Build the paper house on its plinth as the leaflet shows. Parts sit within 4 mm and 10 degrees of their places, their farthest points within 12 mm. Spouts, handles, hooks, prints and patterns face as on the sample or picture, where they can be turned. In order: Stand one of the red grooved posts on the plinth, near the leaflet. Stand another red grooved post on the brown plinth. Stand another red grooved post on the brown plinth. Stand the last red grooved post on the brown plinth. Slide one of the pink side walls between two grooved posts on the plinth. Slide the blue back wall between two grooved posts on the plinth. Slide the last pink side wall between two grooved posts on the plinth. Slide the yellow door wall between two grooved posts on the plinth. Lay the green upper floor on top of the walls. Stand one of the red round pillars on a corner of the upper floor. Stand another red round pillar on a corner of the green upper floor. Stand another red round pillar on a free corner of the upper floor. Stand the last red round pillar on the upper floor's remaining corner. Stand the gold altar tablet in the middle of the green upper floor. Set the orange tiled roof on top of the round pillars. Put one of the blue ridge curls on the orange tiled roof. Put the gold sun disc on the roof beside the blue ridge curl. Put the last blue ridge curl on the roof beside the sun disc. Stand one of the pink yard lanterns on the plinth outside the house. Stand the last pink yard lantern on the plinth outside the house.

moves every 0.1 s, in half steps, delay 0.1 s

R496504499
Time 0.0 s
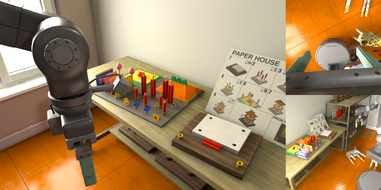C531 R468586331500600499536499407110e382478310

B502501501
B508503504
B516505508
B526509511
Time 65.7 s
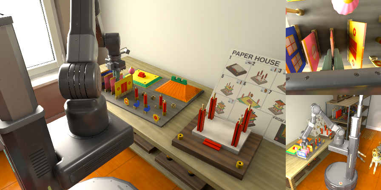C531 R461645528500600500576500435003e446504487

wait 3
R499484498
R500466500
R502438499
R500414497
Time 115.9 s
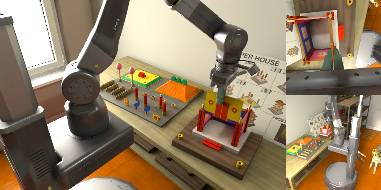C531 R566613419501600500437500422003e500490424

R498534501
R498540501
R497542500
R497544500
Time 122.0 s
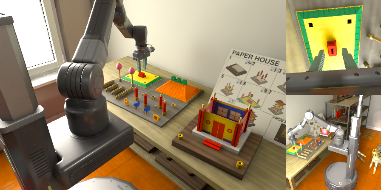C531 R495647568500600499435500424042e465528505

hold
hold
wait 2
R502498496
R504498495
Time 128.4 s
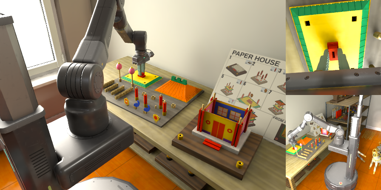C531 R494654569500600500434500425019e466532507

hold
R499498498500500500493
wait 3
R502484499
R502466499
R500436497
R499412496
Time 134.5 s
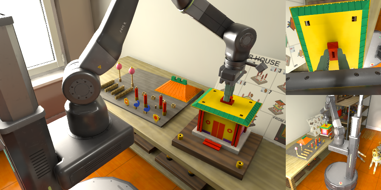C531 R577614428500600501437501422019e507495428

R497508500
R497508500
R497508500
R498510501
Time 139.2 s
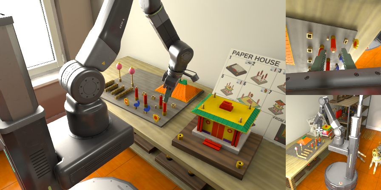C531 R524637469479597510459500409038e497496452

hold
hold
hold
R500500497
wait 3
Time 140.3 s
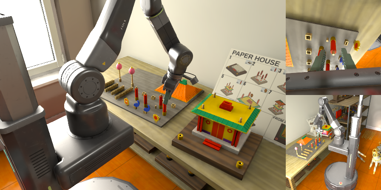C531 R524643469479597510459500409038e501500456

R486558505
R490538503
R496518501
R497504500
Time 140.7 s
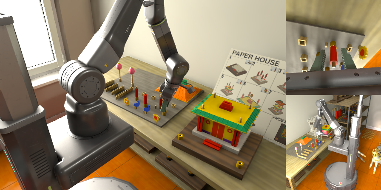C531 R522652470479597510459500409038e506506461

hold
R497498500500500500473
hold
hold
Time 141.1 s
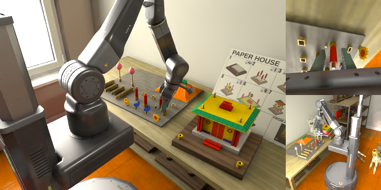C531 R521652470479597510459500409038e506506461

hold
hold
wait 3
R499486498
R500470497
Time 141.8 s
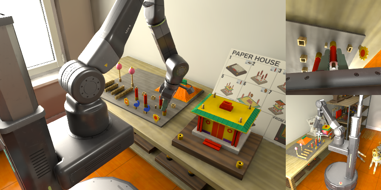C531 R521652470479597510459500409015e506506461

R503444498
R508424494
R524412485
R539410476
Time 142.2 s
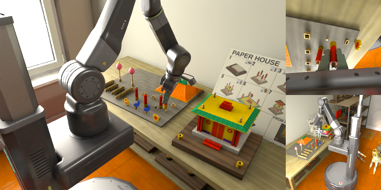C531 R523639469479597510459500409015e499499455

R555416470
R563424464
R569432459
R572438457
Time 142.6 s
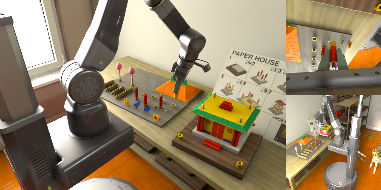C531 R537620461479597510459501409015e494490441

R577446456
R581450455
R582456452
R583462451
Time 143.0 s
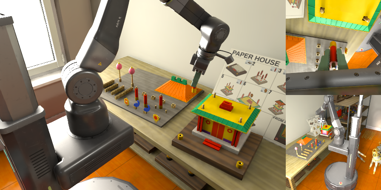C531 R555609452479597510459501409015e498491435

R585466450
R588470450
R588476450
R588480450
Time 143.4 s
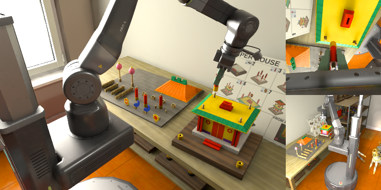C531 R573603441479597510460500409015e508496430

R588488448
R587498449
R578516455
R566528461
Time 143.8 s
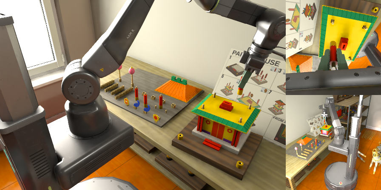C531 R590602431479597510459500409015e518503427

R539532476
R516526491
R502514499
hold
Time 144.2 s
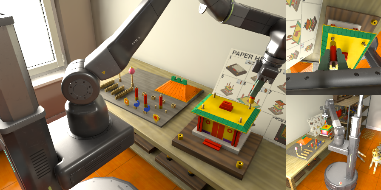C531 R598609427479597510460500409015e526511426

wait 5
R496498501
hold
hold
hold
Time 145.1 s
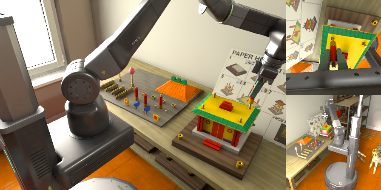C531 R598609427479597510460500409015e526511426

R498500501
R498504501
R500508500
R499510498
R497510500
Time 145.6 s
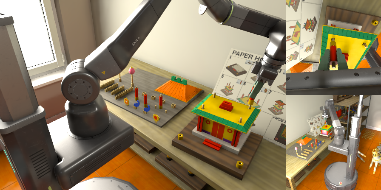C531 R598610427479597510460500409015e527512426

R496510501
R497508500
R497508500
R497508500
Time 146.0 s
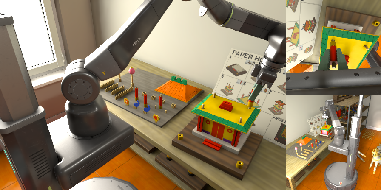C531 R598613427479597510460500409015e528513426

R497510500
R497510500
R497508500
R498506501
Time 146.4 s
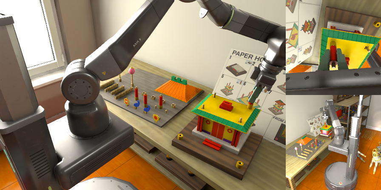C531 R598615427479597510460500409015e529513426

hold
hold
R497498500
hold
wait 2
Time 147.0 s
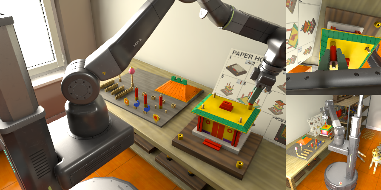C531 R598615427479597510460500409015e529514426

R497498500500500500517
hold
hold
hold
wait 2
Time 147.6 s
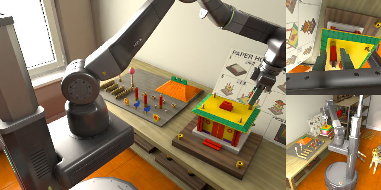C531 R598615427479597510459500409032e529514426

R498498501
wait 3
R497486500
R497470500
R497442500
R496422501500502500504
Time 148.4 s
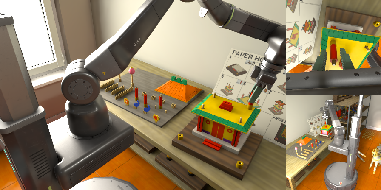C531 R598611427479597510459500409032e527511426

R494424502
R486444508500500500500
R464470522
R438490538
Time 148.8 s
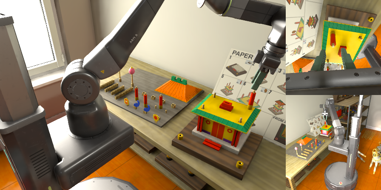C531 R596598428479597510459500409036e521505426

R418506550
R407518556
R404524558
R405526560
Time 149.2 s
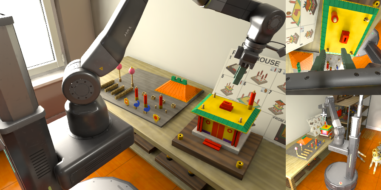C531 R581599438479597510459500409036e512498429

R405528560
R407530559
R405532557
R405532557500500500500
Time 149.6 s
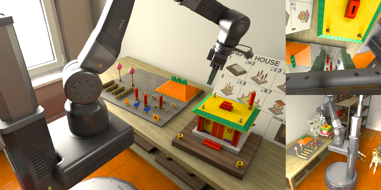C531 R559607452479597510459500409036e499491435

R407534556
R407536556
R408536557
R410536556
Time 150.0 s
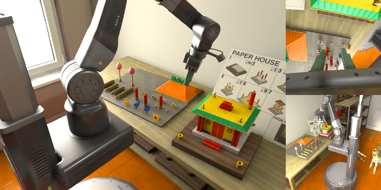C531 R540615464480597509459500409036e491489442

R410540556
R411542555
R410544554
R412546552
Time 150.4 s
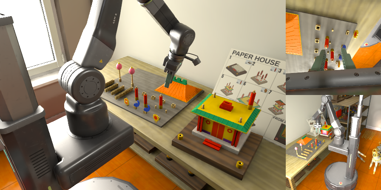C531 R521624476480597509459500409036e485489450

R418548550
R429546545
R450540530
R473528515
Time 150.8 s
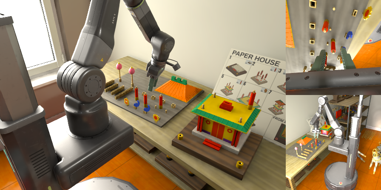C531 R504634486480597509459500409036e482493461

R491514504
R497504500
R499500498
hold
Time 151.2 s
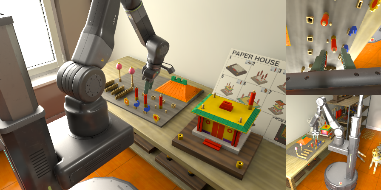C531 R502637488479597509459500409036e483494463

hold
hold
hold
R500500497
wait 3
R497512500
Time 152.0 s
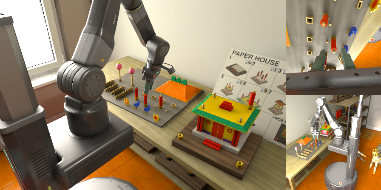C531 R503637487479597509459500409036e483494463

R493528500
R488550504
R484564505
R486558505
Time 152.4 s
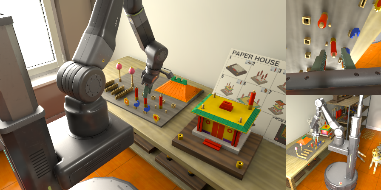C531 R500647488479597509459500409036e487501471

R491540502
R496518501
hold
R499498498
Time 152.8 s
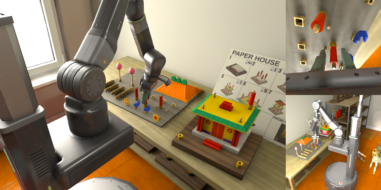C531 R499652489479597509459500409036e489505475

R499498498500500500475
hold
hold
hold
hold
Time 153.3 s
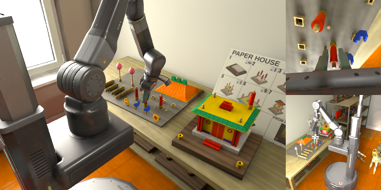C531 R499652489479597509459500409015e489505475

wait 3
R499486498
R500470497
R505444494
R513424491
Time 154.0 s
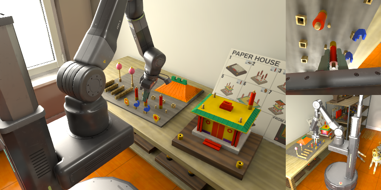C531 R499649489479597509459500409015e487503473

R530414480
R549416472
R563424464
R570432461
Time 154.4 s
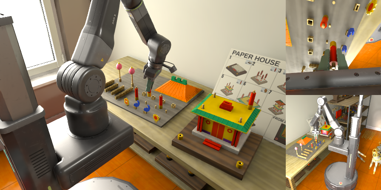C531 R507630484479597510459500409015e482490455

R575438457
R578444455
R582450452
R583454451
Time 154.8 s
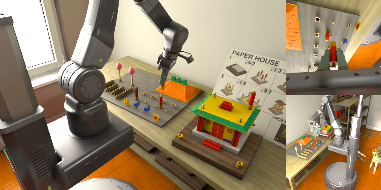C531 R522619476479597510459500409015e484487447

R584458453
R586462452
R588468450
R588472450
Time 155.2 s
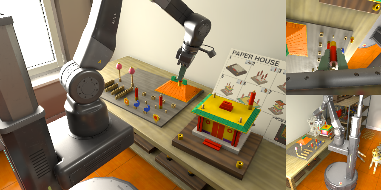C531 R542609465479597510459500409015e491488439

R589476449
R589482449
R582496452
R571508458
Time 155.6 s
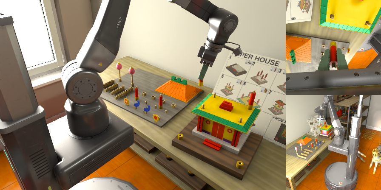C531 R562605454479597510459500409015e502493435

R547518473
R522520486
R505514496
hold
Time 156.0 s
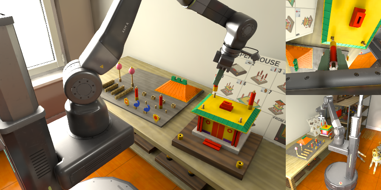C531 R571608449479597509459500409015e508497435

hold
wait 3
R496498501
hold
hold
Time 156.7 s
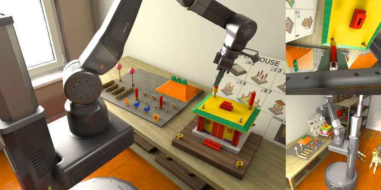C531 R571609449479597509459500409015e508497435

hold
R498500501
R498504501
R497508500502500499500
R497510500
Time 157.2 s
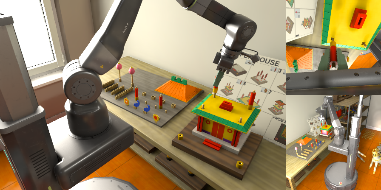C531 R571610449479597509459500409015e509497435

R497510500
R497510500
R497510500
R497510500
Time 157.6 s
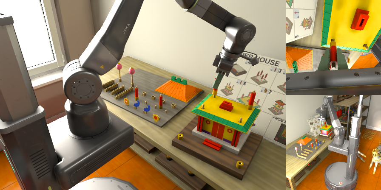C531 R571612449480597510459501409015e509498435

R498510501
R498508501
R497508500
R497510500
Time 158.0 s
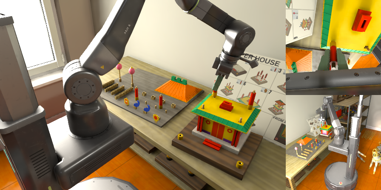C531 R571614449480597510459501409015e511499436

R497508500
hold
hold
R497498500
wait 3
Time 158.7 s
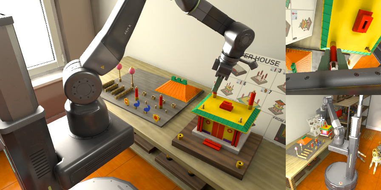C531 R570615449480597510459501409015e511499436

R497498500500500500517
hold
hold
hold
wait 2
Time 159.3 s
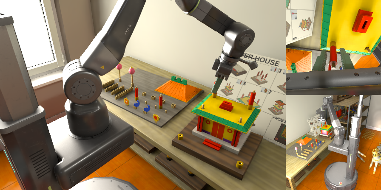C531 R570615449479597510459501409032e511499436

hold
hold
R498488501
R498472501
R497446500
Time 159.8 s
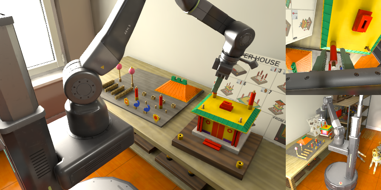C531 R571613450479597510459501409032e510498435

R497426500500500500504
R497426500
R494444502
R478472514499496498500
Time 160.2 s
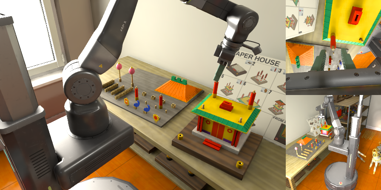C531 R570599450480597510459501409036e504494433

R459496525498494494500
R440518539498492491500
R426534547498490491500
R419546552498488491500
